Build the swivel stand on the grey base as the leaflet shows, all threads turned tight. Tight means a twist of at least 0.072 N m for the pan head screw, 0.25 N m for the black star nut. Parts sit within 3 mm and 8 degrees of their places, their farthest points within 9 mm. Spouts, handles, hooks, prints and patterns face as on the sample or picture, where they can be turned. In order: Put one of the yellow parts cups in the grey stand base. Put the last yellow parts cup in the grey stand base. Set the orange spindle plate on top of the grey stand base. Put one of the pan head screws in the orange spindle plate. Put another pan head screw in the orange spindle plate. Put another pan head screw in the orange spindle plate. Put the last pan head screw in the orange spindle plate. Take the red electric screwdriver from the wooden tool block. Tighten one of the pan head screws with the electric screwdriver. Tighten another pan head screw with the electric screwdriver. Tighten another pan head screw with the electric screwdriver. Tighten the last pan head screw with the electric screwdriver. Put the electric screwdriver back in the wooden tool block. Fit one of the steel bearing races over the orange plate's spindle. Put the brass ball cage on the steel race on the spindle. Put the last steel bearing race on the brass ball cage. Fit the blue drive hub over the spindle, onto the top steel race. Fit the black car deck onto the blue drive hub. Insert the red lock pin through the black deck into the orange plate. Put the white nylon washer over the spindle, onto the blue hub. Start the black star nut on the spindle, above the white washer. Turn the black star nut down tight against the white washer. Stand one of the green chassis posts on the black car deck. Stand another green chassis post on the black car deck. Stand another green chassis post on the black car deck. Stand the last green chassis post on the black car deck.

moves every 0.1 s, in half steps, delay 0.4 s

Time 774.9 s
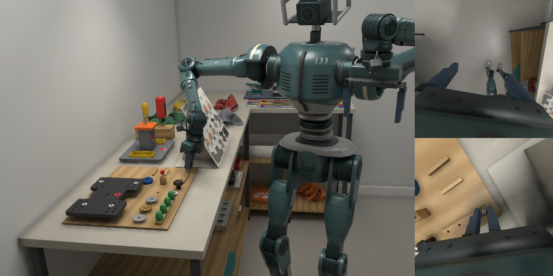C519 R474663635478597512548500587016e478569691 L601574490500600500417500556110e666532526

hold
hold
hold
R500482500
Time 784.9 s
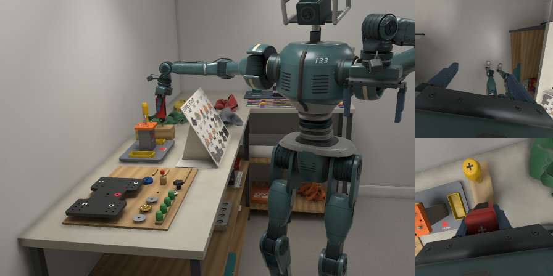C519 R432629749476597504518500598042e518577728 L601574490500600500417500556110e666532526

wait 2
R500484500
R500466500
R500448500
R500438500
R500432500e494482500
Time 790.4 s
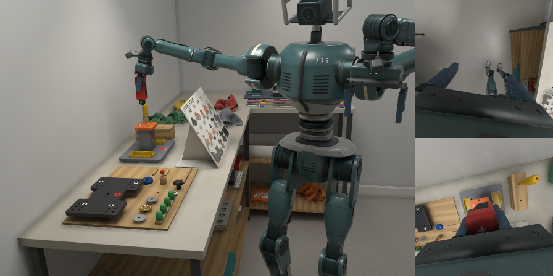C519 R418594705474596504514499599042e501564719 L602574490500600501417500556110e666532526

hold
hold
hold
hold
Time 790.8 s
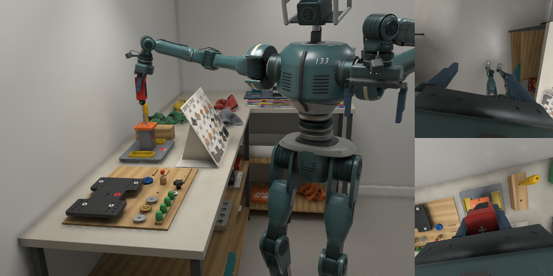C519 R417594705474596504514499599042e501564719 L602574490500600501417500556110e666532526

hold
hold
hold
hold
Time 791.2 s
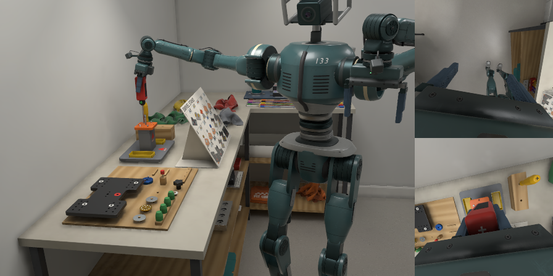C519 R417594705474596504514499599042e501565719 L602574490500600501417500556110e666532526

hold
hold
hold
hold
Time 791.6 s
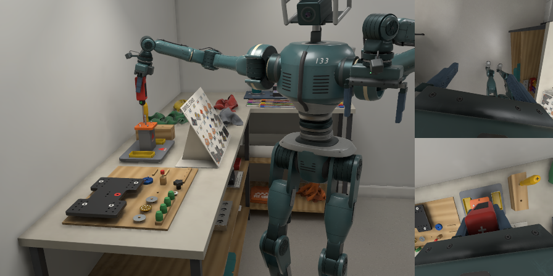C519 R417594705474596504514499599042e501565719 L602574490500600501417500556110e666532526

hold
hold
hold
R499504503497498499500
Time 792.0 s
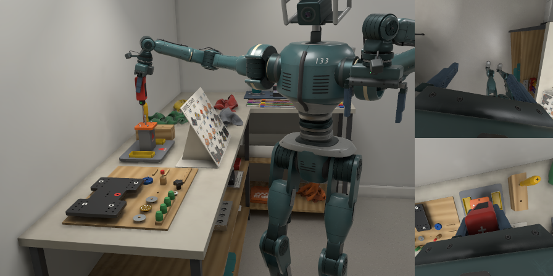C519 R417594705474596504512499599042e501564719 L602574490500600501417500556110e666532526

R499496503497494499500
R498488501
R500480500500498500500
R502476499
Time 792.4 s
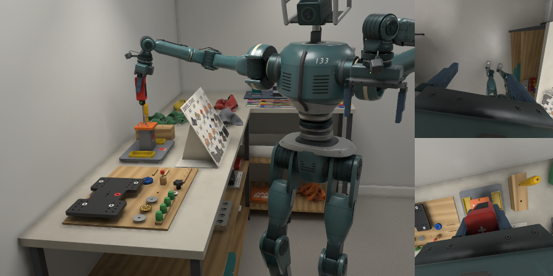C519 R417594705474596504512499599042e501564719 L602574490500600501417500556110e666532526

R501478496
R497484476502504499500
R494488454502508499500
R492496442500508500500
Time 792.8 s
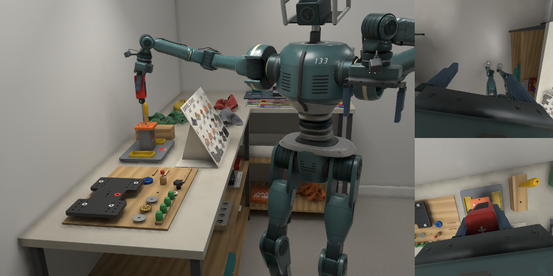C519 R417593705475597502509500600042e500564718 L601574490500600500417500556110e666532526

R493502444
R496508461
R498508480
R500504492
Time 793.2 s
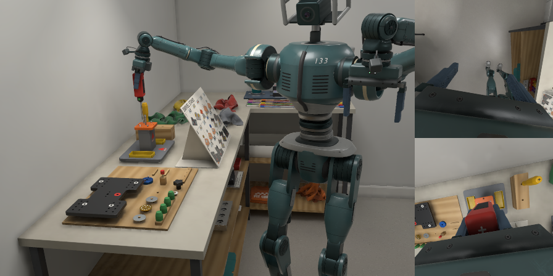C519 R416589700475597504512499599042e497563716 L601574490500600500417500556110e666532526

R501500497
hold
hold
hold
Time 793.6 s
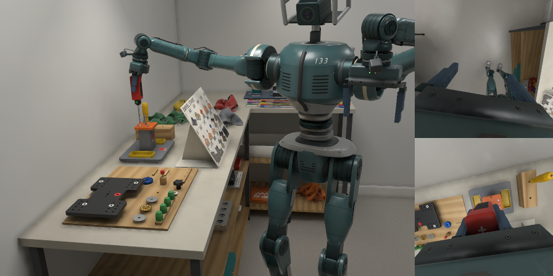C519 R415591691475597504514500599042e495563714 L601574490500600500417500556110e666532526

R500502500
R500508500
R500510500
R500510500
R502512499
R500514500
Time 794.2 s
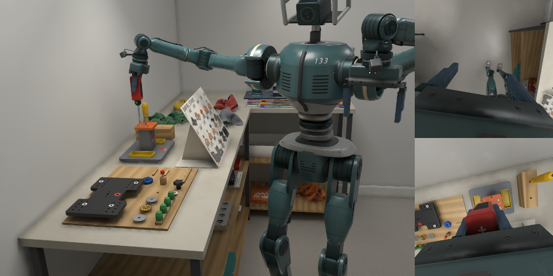C519 R415591691475597504514500599042e495563714 L601574490500600500417500556110e666532526

R500518500
R498522501
hold
R496524501
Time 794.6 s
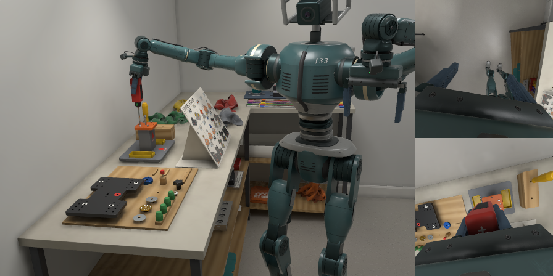C519 R415593691474597504514500599042e495563715 L601574490500600500417500556110e666532526

hold
hold
hold
R496524501
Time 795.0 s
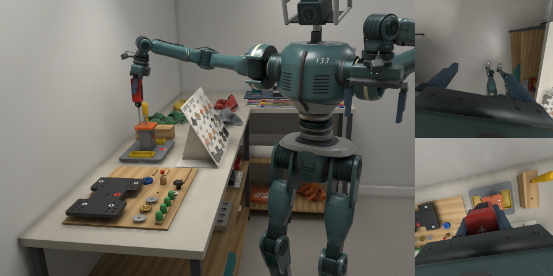C519 R415593691473596504514500599042e496563715 L602574490500600501417500556110e666532526

hold
hold
R496524501
hold
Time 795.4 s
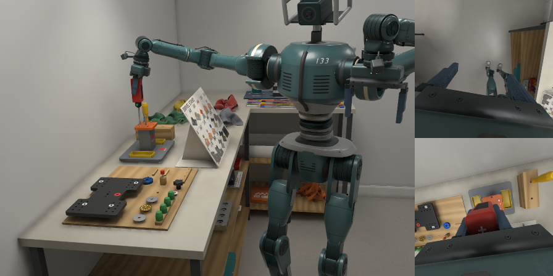C519 R415593691473596504514500599042e496563715 L602574490500600501417500556110e666533526

hold
hold
hold
hold
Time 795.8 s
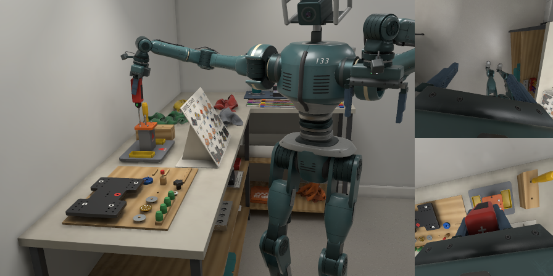C519 R415594691474596504514500599042e496563715 L602574490500600501417500556110e666532526

hold
hold
hold
hold
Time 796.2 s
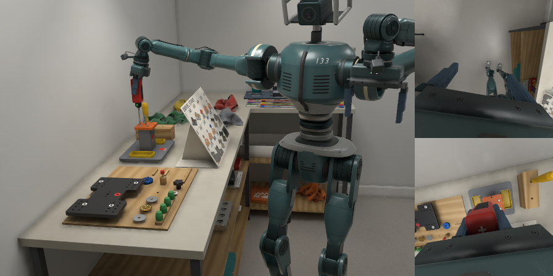C519 R415594691474596504514500599042e496563715 L602574490500600501417500556110e666532526

hold
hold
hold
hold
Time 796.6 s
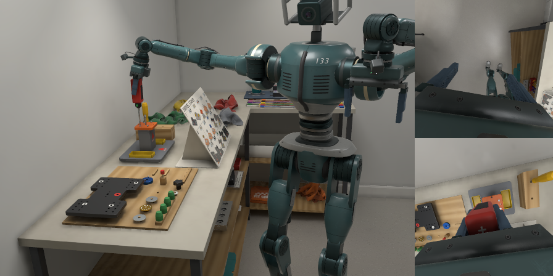C519 R415594691474596504514500599042e496563715 L602574490500600501417500556110e666532526

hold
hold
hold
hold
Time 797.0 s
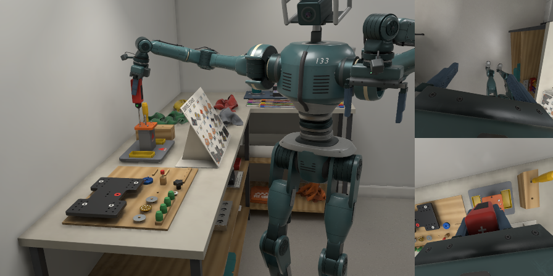C519 R415594691474596504514500599042e496563715 L602574490500600501417500556110e666532526

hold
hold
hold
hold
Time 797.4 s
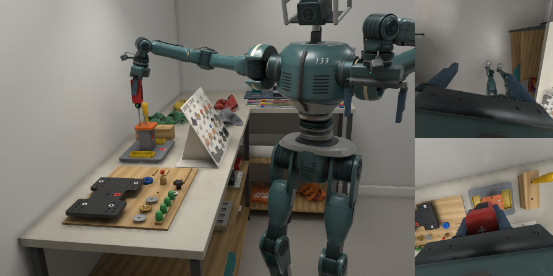C519 R415594691474596504512499599042e496563715 L602574490500600501417500556110e666532526

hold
R499510503499500498500
R499502503499494498500
R498494501499494498500
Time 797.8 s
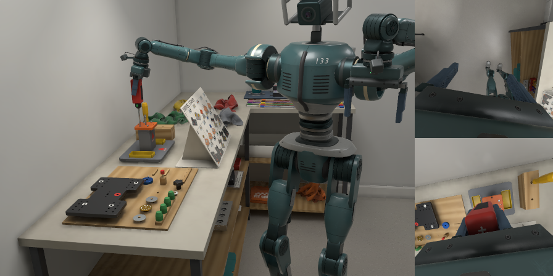C519 R415594691474596504512499599042e496563715 L602574490500600501417500556110e666532526

R498486501
R500478500
R504476499
R518480496500506500500
R532484496500510500500e511510513
